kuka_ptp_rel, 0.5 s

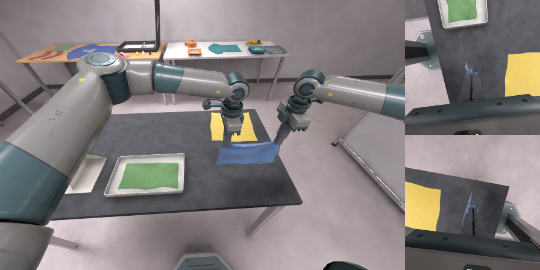R joints 94 60 -96 112 -89 87 -40, 550 -354 201, 0 0 -100, -100 -3 0, 3. L joints 97 0 -100 90 -83 80 1, 543 -126 201, 1 -1 -100, 100 3 1, 3. Torso joints 800. Base. Camera 137 -8 677, 70 -3 -71, -5 -100 0

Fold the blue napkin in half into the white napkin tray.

R: PTP_REL {A1 -1.10, A2 -7.15, A3 0.98, A4 4.74, A5 -0.53, A6 -0.12, A7 11.93}
R: GRIP(3.9)
L: PTP_REL {A1 0.56, A2 9.71, A3 -0.89, A4 11.22, A5 -1.22, A6 -0.37, A7 1.45}
L: GRIP(3.8)
SET_torso({t1 2.8})
